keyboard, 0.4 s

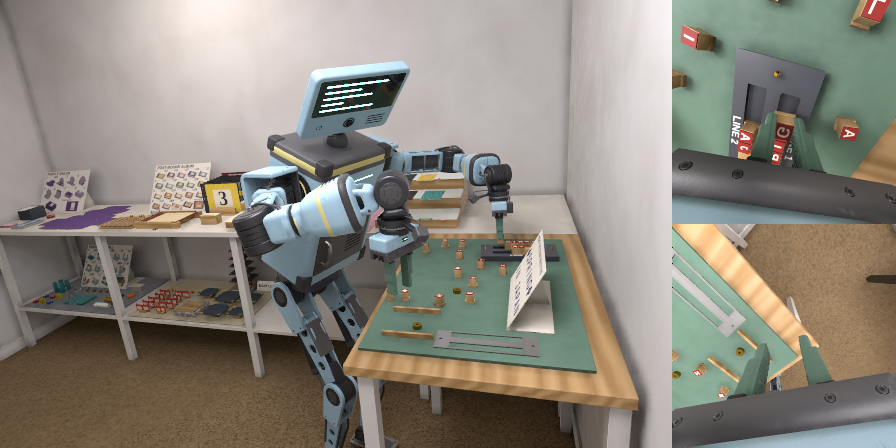R 87 419 900, 0 100 0, -74 1 -67, 36. L 502 559 1513, -3 99 -15, 29 15 95, 19. Base. Camera 633, -3 29 96, 99 11 0

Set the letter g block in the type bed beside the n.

L> f19 w2 x19
